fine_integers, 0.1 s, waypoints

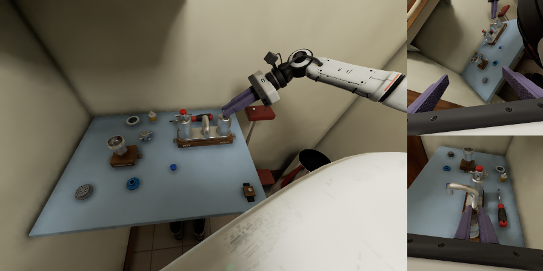R 479 -330 142, 32 72 -62, 91 -41 0, 15. L 205 315 331, 70 -60 -38, -68 -42 -60, 128. Base. Head -30 48. Camera 138 -39 499, 58 -33 -74, -50 -87 0
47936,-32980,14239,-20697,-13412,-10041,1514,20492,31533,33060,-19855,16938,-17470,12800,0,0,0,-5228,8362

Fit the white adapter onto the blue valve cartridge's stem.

47910,-32967,14195,-20737,-13451,-9908,2914,20428,31555,33038,-19899,16951,-17443,12800,28,12,5,-5224,8361
